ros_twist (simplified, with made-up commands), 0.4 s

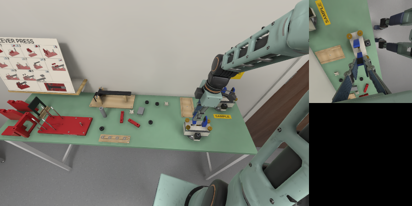R 398 64 183, -3 8 -100, -98 -22 1, 19. Base. Camera -7 156 712, 61 18 -77, 29 -96 0

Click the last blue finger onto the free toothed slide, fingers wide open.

twist: {linear: {x: 0.007, y: 0.002, z: -0.001}, angular: {x: 0.00, y: 0.00, z: 0.00}}
gripper: {position: 0.010}
cmd_vel: {linear: {x: 0.000, y: 0.000}, angular: {z: 0.000}}
